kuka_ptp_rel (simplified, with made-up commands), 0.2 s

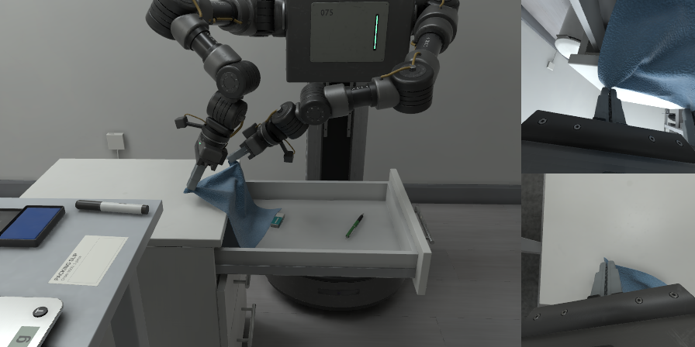R joints 105 31 -132 104 -77 -11 57, 523 -401 160, 11 -45 -89, -97 -23 0, 2. L joints 71 -16 -97 75 -33 3 67, 357 -318 157, -25 -76 -60, 95 -31 0, 2. Torso joints 488. Camera 1571 -152 708, -89 -7 -44, -6 100 -2

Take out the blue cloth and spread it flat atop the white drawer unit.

R: PTP_REL {A1 -0.17, A2 3.39, A3 -2.60, A4 -0.78, A5 1.00, A6 0.36, A7 2.63}
L: PTP_REL {A1 -2.00, A2 -1.79, A3 -1.07, A4 -3.73, A5 1.93, A6 1.29, A7 -2.38}
L: GRIP(1.2)
